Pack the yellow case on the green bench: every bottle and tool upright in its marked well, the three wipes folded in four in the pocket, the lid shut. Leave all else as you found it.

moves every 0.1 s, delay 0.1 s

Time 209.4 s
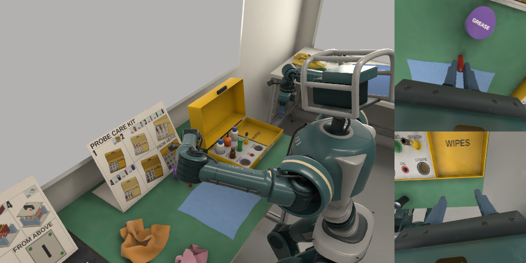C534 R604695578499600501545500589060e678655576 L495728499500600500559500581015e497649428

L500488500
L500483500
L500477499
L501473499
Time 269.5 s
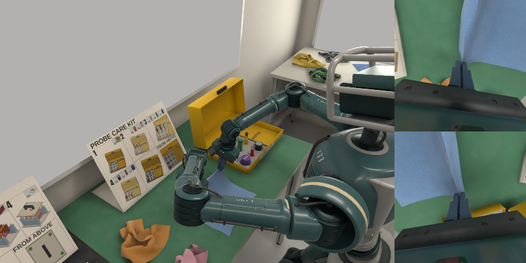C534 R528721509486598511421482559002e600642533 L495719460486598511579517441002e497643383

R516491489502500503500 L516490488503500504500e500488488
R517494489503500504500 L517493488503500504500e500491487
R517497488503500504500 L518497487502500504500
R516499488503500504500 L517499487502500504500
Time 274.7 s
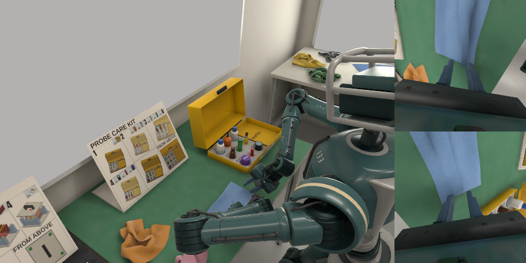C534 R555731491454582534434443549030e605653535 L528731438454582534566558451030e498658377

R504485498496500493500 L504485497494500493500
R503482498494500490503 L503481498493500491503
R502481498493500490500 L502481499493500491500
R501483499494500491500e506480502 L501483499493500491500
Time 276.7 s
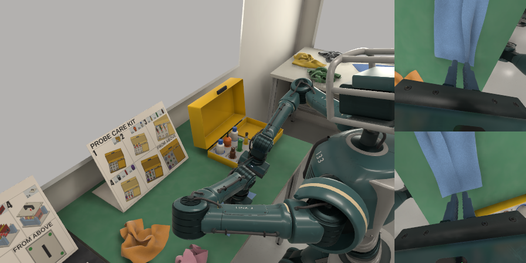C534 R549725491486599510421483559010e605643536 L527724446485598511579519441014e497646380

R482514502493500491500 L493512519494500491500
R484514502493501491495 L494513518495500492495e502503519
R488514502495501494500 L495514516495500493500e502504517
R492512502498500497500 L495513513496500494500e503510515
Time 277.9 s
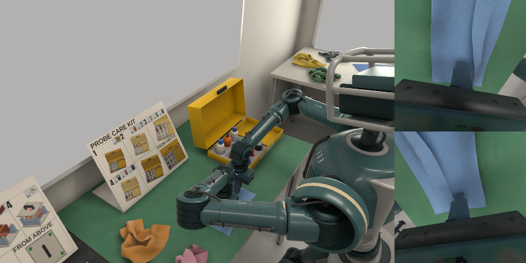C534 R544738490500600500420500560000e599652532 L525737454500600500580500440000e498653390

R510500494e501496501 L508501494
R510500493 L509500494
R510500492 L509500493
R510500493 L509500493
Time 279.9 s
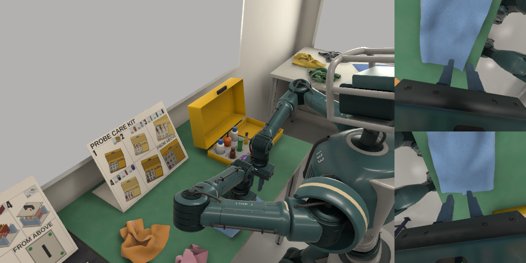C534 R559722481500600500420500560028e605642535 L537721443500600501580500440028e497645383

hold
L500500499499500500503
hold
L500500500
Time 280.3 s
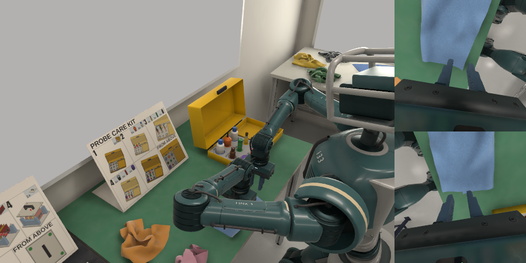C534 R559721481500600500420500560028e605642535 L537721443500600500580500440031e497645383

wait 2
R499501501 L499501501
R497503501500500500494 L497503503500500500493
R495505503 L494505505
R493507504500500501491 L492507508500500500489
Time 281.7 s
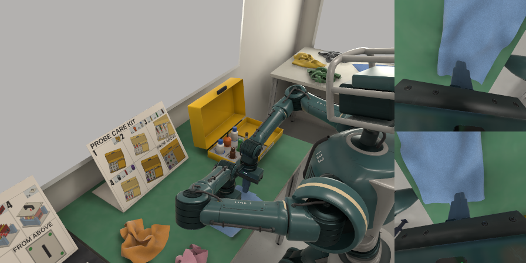C534 R550733486500600500420500560000e601650533 L525732454500600500580500440000e498651390

R499510500 L499510501
R498509501 L500510501
R497505503 L499508501
R495502505 L498504502
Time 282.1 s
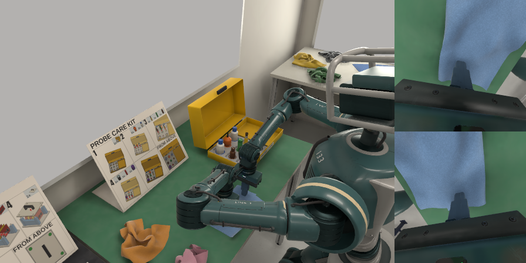C534 R550738487500600500420500560000e601652533 L525737454500600500580500440000e498653391

R494500505 L498501502
R493500505 L498500502
R493500505 L497500502
R494500505 L497500502
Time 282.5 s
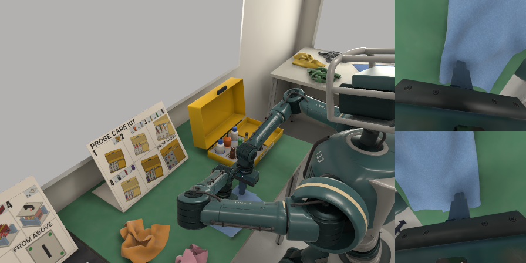C534 R547738489500600500420500560000e600652532 L524737455500600500580500440000e499654391

R494499506e498497499 L497500502
R494499505e498497499 L497500502
R493500505e500499500 L497500502
R493500505e500500500 L497500502
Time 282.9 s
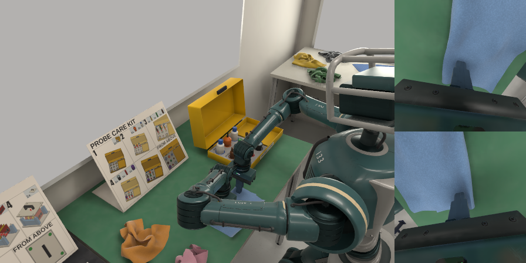C534 R544738491500600500420500560000e599651532 L522737456500600500580500440000e499654391

R493500505e500500500 L497500502
R494500505e500500500 L497500502
R495500504e500499500 L498500502
R496500503e500500500 L499500502
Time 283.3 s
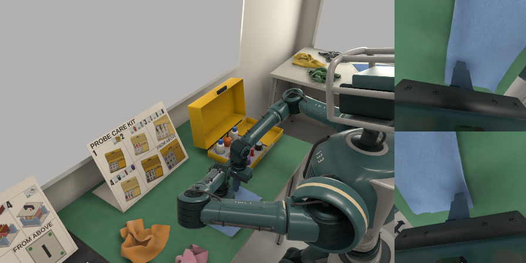C534 R542738494500600500420500560000e599652532 L521737457500600500580500440000e499654392

R497500502500499500500 L499500501
R499500502
L499500500
hold
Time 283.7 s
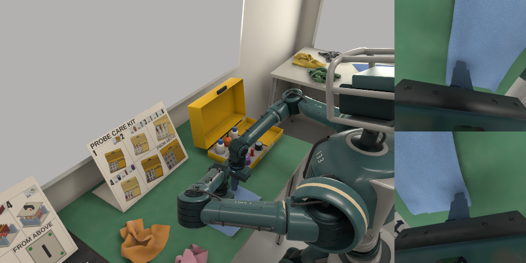C534 R541738494500600500420500559000e599652532 L521737458500600500580500440000e499654392

hold
R500500499
R501498499
R502496498
R504495497500501500500
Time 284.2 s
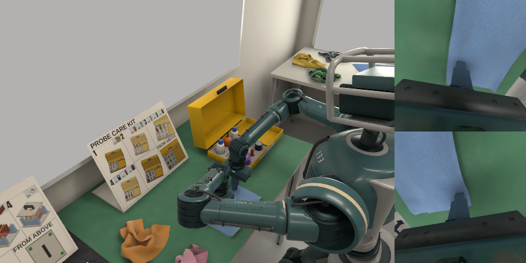C534 R541737494500600500420500559000e599651532 L520737458500600500580500440000e499654392

R506497495
R506498494 L500501500
R507499494
R508500494
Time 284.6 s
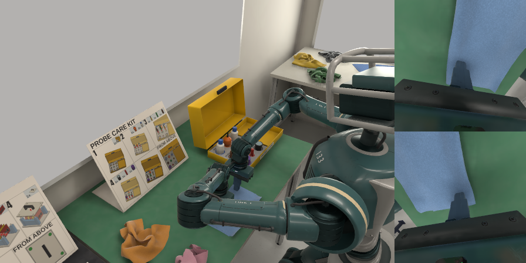C534 R543736492500600500420500560000e600651532 L520738458500600500580500440000e499654392

R507502494
R505504496 L500501500
R503505497
R501506499
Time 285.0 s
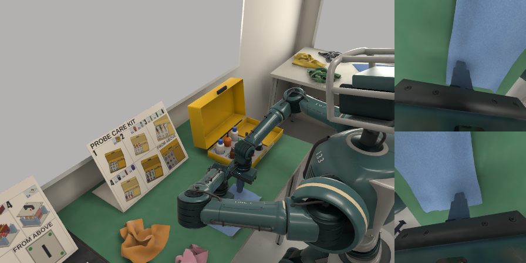C534 R546737490500600500420500560000e600651532 L520738457500600500580500440000e499654392

R499505500
R498503502 L499500501
R496501503 L497500502
R495501504 L496501503
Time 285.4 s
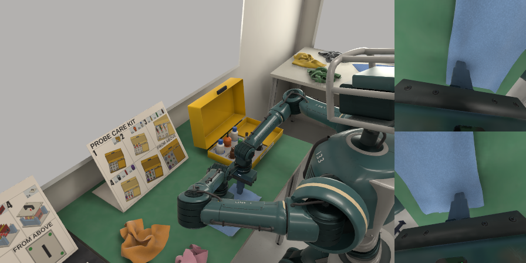C534 R546738490500600500420500560000e600652532 L520738458500600500580500440000e499654392

R495501504e498497499 L496501503
R495501504 L496500503
R494501504 L496500504
R495501504 L496500503
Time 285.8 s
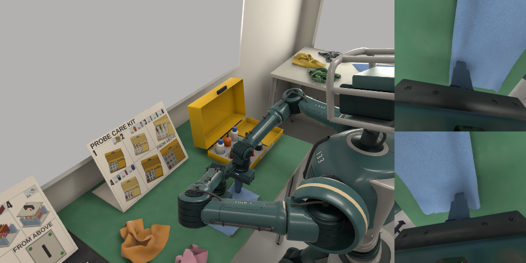C534 R544738492500600500420500560000e599652532 L518738459500600500580500440000e499654393

R497501503 L497500502
R498501502
hold
R499501501
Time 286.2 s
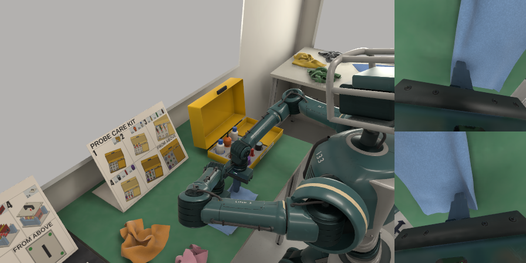C534 R542738493500600500420500560000e599652532 L517738460500600500580500440000e499655393

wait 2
R499501501 L499500501
hold
R497501502 L498500502
R496500503 L497500502
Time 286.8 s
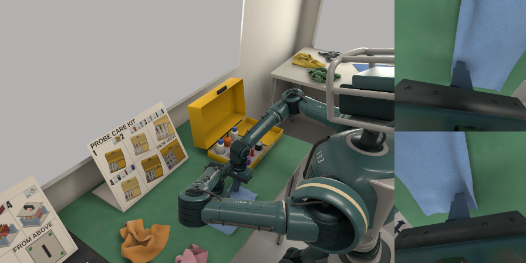C534 R542738493500600500420500560000e598652531 L517738460500600500580500440000e499655393

R496498503500499501500 L497499502
R497494502 L497496502
R500489501500500500500 L498489501
R502486500500502500510 L498484498
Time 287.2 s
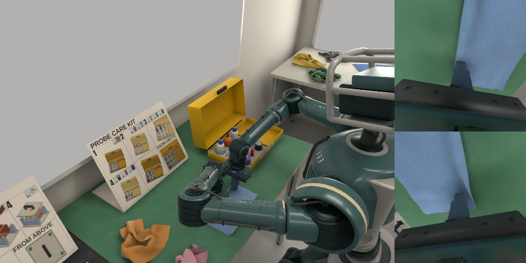C534 R541736494499600500420500559000e599651532 L516737461500600500580500440000e499653393

R503489499500507500506 L494480491
R503493499500513500506 L489477485e495483480
R503496499500517500500e502497501 L486476480e495483476
R503496500500518500503e501494501 L484475477e496486471
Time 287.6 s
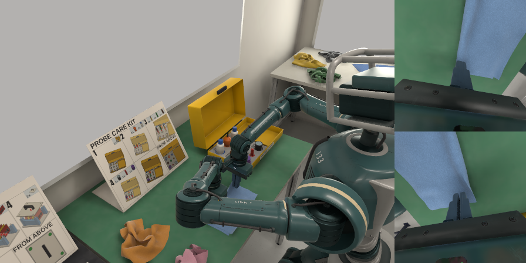C534 R542732494499600500429500570006e600649533 L512727456500600500580500440000e497647385

R503497500500517500500 L483476476e498487471
R504498499500517500504 L482477475e499488469
R504497499500517500500e504500503 L481477474e501487471
R505498499499516500500e506503504 L481480473500500500510
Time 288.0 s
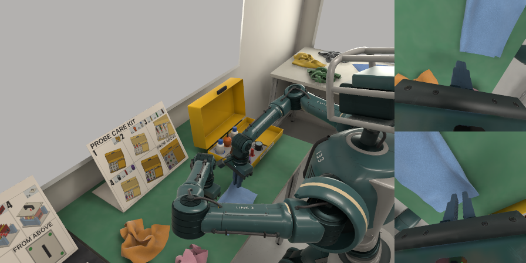C534 R543730493500600500450499587011e601647533 L505716446500600501580500440000e497641372

R505497499499516500500 L480482472500500500509
R504495499500517500505 L479483472499500500516
R504497499500517500500 L478488470499500500500
R504498500500517500503 L478490470500500500511
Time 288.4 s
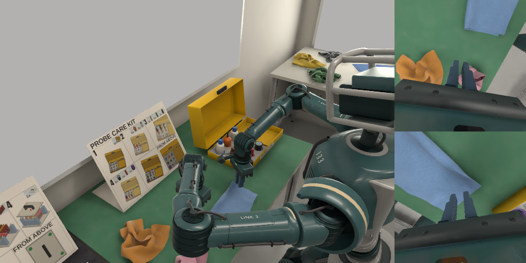C534 R545729493500600500474500597016e603648534 L496709433500600500580500440016e499640358

R504498499500517500500 L477490470
R504497499500517500500 L477491470499500500506
R504497499500517500500 L480493473e508496479
R505497499500516500505 L484494478
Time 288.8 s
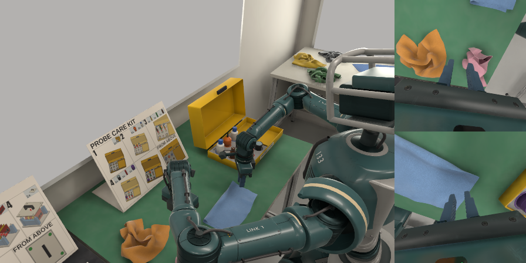C534 R547728493500600500500500600019e604648535 L486705420501600500580500440030e502639347

R505497499500516501500 L489495485
R504497500500517501503e503495502 L493497490
R504497500500517500500 L496499496
R504497499500517500503
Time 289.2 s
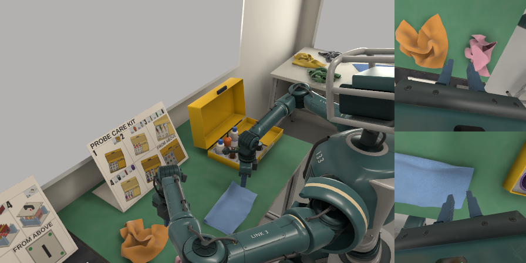C534 R549726492499600500526500597027e605646536 L481703414501600500580500440030e504639343

R504497499499517500500
R504497499499516500500
R504497499500515500500
R503498500500513500500
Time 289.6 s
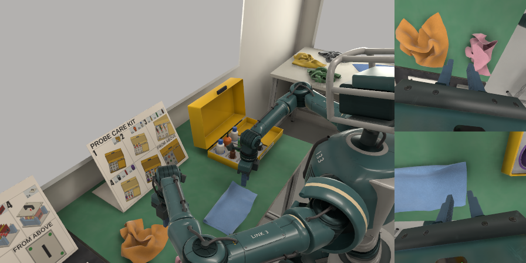C534 R551725492500600500549500587030e607646537 L481703414501600500580499440030e504639344

R502499500500509500500
R501499500500505500503
hold
R500500500
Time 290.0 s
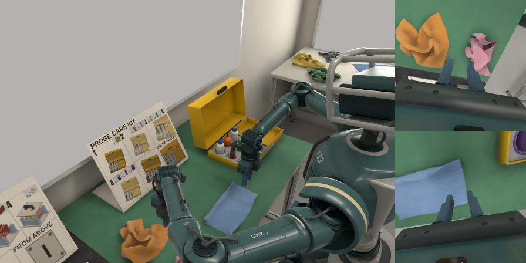C534 R552724492500600500560500580033e608646537 L481703414501600500580499440030e504639344

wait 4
R500501500
R501503500
R501506500499500500500
R500508500
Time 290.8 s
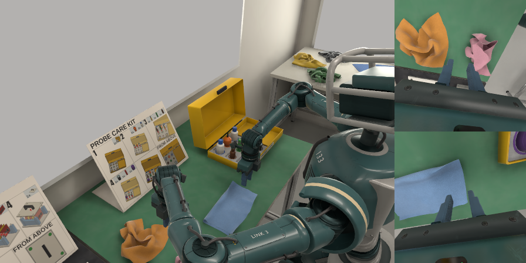C534 R552725492500600500559500581033e608647537 L481703414501600500580499440030e504639344

R500511500499501501500
R501514500498500502500
R501515501
R500515500498500501500
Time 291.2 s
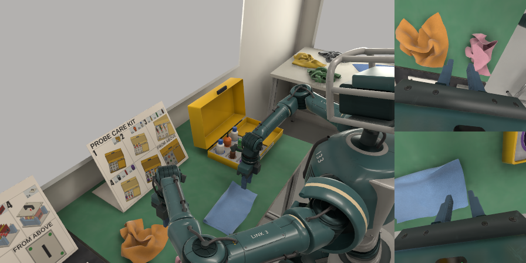C534 R552731492498600498559503580033e609651537 L481703414501600500580499440030e504639344

R500514500e499505499
R501513500499500501500
R500509500
R500506500
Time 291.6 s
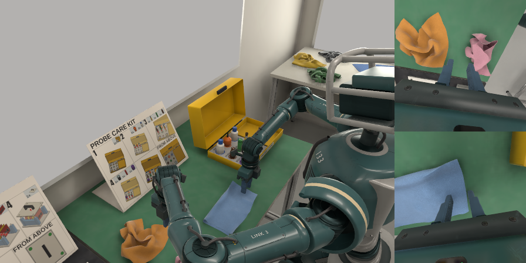C534 R552737492497600496559505580033e609653537 L481703414501600500580499440030e504639344

R500505500
R500504500
R500503500
hold
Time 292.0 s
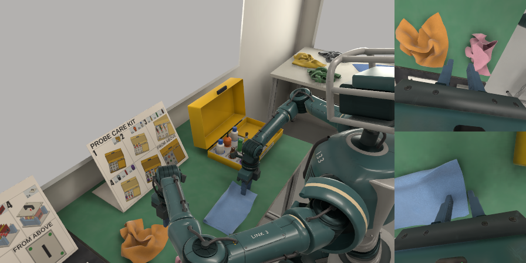C534 R552738492497600496560505580033e608654537 L481703414501600500580500440030e504639344

hold
R499503499500500500493
R498503498500500500486
R497503496
R498503497500501500491
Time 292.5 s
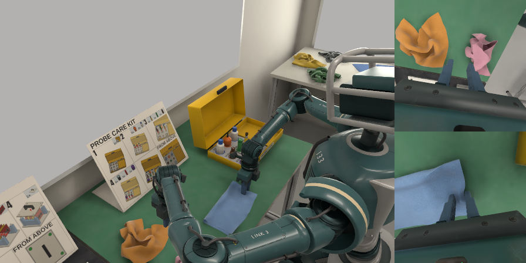C534 R552738491497600496560505580020e608654536 L481703414501600500580500440030e504639344

R498503497
R498503495499500500493
R497503494499500500493
R498504496500500500500
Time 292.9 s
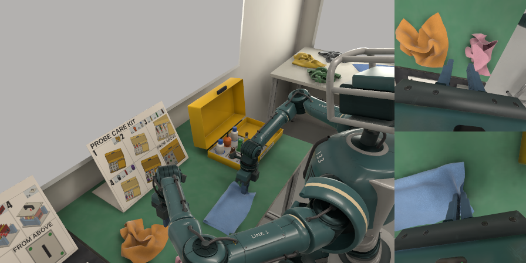C534 R551738490497600496560505580003e606654536 L481703414501600500580500440030e504639344

R499504497500500500495
R499504497
R499504497
hold
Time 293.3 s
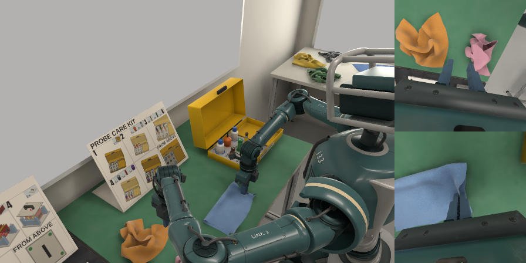C534 R550738490497600496560505580002e606654535 L481703414501600500580500440030e504639344

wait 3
R500503498
R500501498
R499498498500499500500
R499494498
